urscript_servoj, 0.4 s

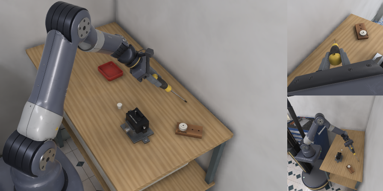R joints -25 45 83 -60 47 -75, 619 107 119, 55 -45 -71, -63 -77 0, 31. Torso joints 455. Base. Camera -57 -607 997, 46 54 -70, 78 -62 4
servoj([-0.4402, 0.7865, 1.4505, -1.0456, 0.8276, -1.3007])
rq_move(183)
set_torso([0.455])
set_base([0.000, 0.000, 0.0000])

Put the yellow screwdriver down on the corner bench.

servoj([-0.4623, 0.8167, 1.4751, -1.0836, 0.8166, -1.2251])
rq_move(190)
set_base([0.000, 0.000, -0.0005])
